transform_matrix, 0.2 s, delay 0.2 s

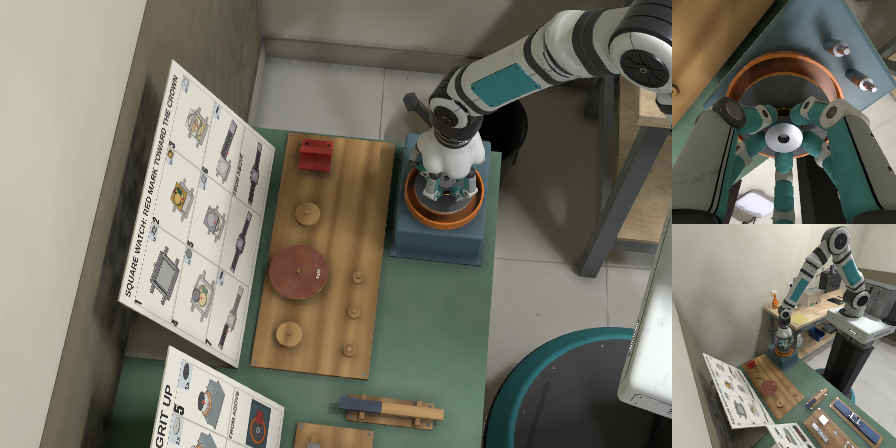R 505 -97 143, 0 0 -100, -100 -9 0, 31, tips 0 -23 147, 22 -8 147, 14 19 147, -14 19 147, -23 -8 147. Base. Camera 349 761 1778, 16 -40 -90, -94 -35 -1
matrix: 0.092 -0.996 0.003 0.505 -0.996 -0.092 0.000 -0.097 0.000 -0.003 -1.000 0.143; gripper: 0.031; thumb: 0.000 -0.023 0.147; index: 0.022 -0.008 0.147; middle: 0.014 0.019 0.147; ring: -0.014 0.019 0.147; little: -0.023 -0.008 0.147
base: 0.000 0.000 0.000

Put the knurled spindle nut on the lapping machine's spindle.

matrix: 0.685 -0.729 0.000 0.505 -0.729 -0.685 0.000 -0.098 0.000 0.000 -1.000 0.142; gripper: 0.042; thumb: 0.000 -0.030 0.146; index: 0.028 -0.009 0.146; middle: 0.018 0.024 0.146; ring: -0.017 0.024 0.146; little: -0.028 -0.009 0.147
